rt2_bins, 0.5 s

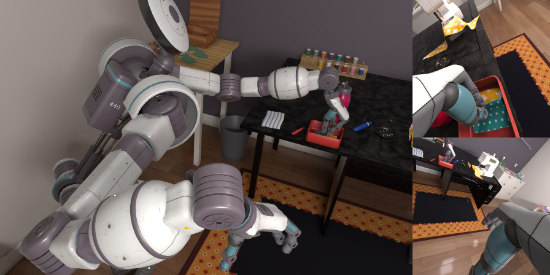R 112 -732 1034, 0 0 -100, 100 0 0, 119, tips 21 -14 152, 30 130 154, 6 130 155. L 900 -156 795, -22 16 -96, -78 56 27, 0, tips 21 -45 153, 25 -65 155, 9 -56 79. Base. Camera -211 -1102 1643, 38 73 -56, 90 -43 5

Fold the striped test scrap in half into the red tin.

0 128 128 128 128 128 128 0 128 128 128 128 128 128 128 128 128 128 128 128 128 128 128 187 127 152 129 124 99 130 128 129 139 128 128 128
